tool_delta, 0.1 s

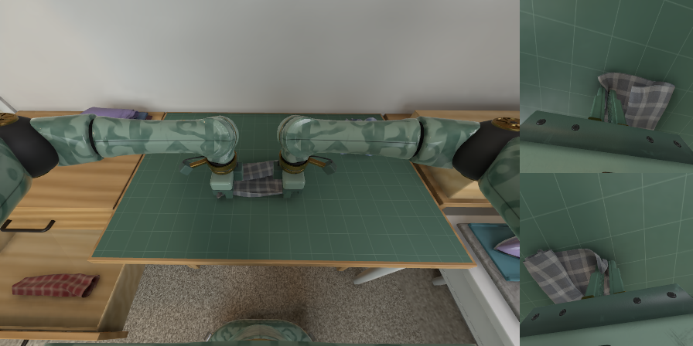R 77 468 304, -1 100 1, -1 1 -100, 10. L -87 468 301, 0 100 1, 1 -1 100, 7. Base. Head 0 52. Camera 1281, 0 78 62, 100 0 0

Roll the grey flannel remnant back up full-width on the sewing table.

R501500502500500500495 L500500502501500500495 E500500
